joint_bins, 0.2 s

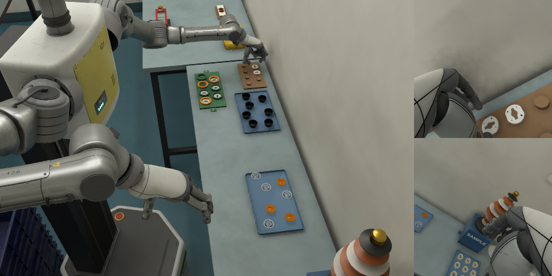R joints 78 123 -72 131 -82 47 -159, 419 -376 1241, 5 1 -100, 98 18 5, 104, tips 9 -10 133, 25 112 135, 7 113 135, -11 113 131. L joints 1 50 9 72 51 -46 3, 513 744 839, 7 -5 -100, -93 -37 -5, 23, tips 15 -23 122, 17 -78 123, 7 -47 80, -11 -44 71. Torso joints 834. Base. Camera 577 -823 1920, -14 69 -71, 99 16 -3

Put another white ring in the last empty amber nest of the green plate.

128 128 128 128 128 128 128 255 128 128 128 128 128 128 128 128 128 128 128 128 129 127 127 126 128 129 127 57 128 128 128 128 128 128 128 128 128 128 128 128 128 128 128 128
